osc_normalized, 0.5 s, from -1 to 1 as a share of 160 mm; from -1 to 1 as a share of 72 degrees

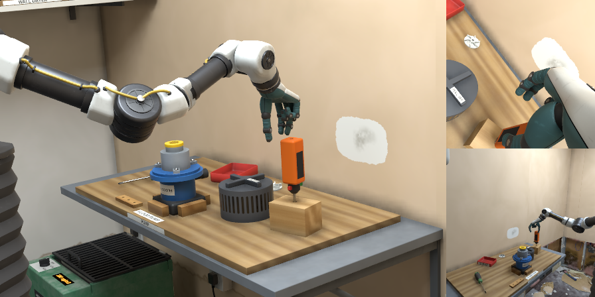R 508 -615 252, 0 1 -100, 99 -13 0, 60, tips 15 9 124, 24 84 125, 7 84 125, -10 41 65, -22 40 58. Base. Camera -1123 -1270 640, 87 43 -23, 43 -90 -7

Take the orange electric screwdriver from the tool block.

[-0.131, -0.247, 0.135, 0.000, 0.003, -0.093, -0.33, 0.000, 0.000, 0.000, 0.000, 0.008, 0.000, 0.000, 0.010, 0.000, 0.000, -0.007, 0.002, 0.000, 0.000, 0.000, 0.000, 0.000, 0.000]
